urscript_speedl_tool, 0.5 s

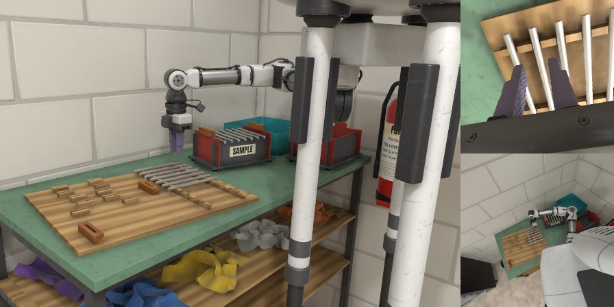R -166 328 1257, 0 100 0, 64 0 -76, 26. Base. Camera 413, 1 26 97, 100 -2 0

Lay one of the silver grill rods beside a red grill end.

speedl(in_tool([-0.021, 0.002, 0.087, 0.00, 0.00, 0.00]), a=5)
rq_move(195)
set_base([0.000, 0.000, 0.000])
